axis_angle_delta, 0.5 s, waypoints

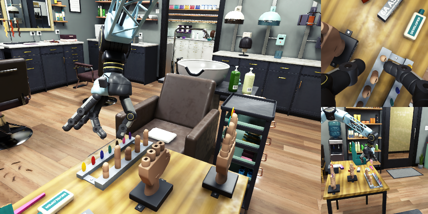R 791 56 182, -23 32 -92, 90 44 -7, 30, tips 0 -28 176, 30 125 157, 0 26 178, -30 125 157. Base. Camera 377 466 493, 48 -80 -37, -85 -53 5

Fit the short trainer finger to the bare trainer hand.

position: 0.9 1.3 -6.3; rotation: 0.49 -0.04 -0.87 26.7; gripper: 3.1; thumb: 0.0 0.0 0.0; index: 0.0 -0.1 0.1; middle: 0.0 0.0 0.0; ring: 0.0 -0.1 0.1
base: 0.0 0.0 0.0
